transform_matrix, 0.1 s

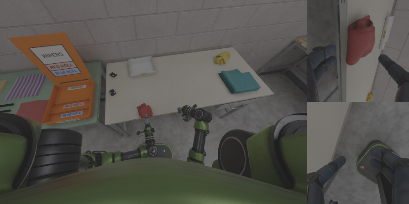R 381 -230 882, 14 2 -99, -75 -65 -12, 43, tips 0 -30 145, 12 29 147, -12 29 147. L 354 52 854, 86 15 -48, 48 8 88, 76, tips 0 47 146, 12 -46 147, -12 -46 146. Base. Head 0 62. Camera 95 0 1645, 47 0 -88, 0 -100 0
right matrix: 0.643 -0.754 0.136 0.381 -0.763 -0.647 0.019 -0.230 0.074 -0.116 -0.991 0.882; gripper: 0.043; thumb: 0.000 -0.030 0.145; index: 0.012 0.029 0.147; middle: -0.012 0.029 0.147
left matrix: -0.175 0.475 0.862 0.354 0.985 0.083 0.154 0.052 0.001 0.876 -0.482 0.854; gripper: 0.076; thumb: 0.000 0.047 0.146; index: 0.012 -0.046 0.147; middle: -0.012 -0.046 0.146
base: 0.000 0.000 0.000
head: 0.000 1.082

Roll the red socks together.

right matrix: 0.643 -0.754 0.136 0.382 -0.763 -0.647 0.019 -0.231 0.074 -0.116 -0.991 0.882; gripper: 0.042; thumb: 0.000 -0.031 0.145; middle: -0.012 0.029 0.146
left matrix: -0.175 0.373 0.911 0.353 0.985 0.067 0.161 0.051 -0.001 0.925 -0.379 0.838
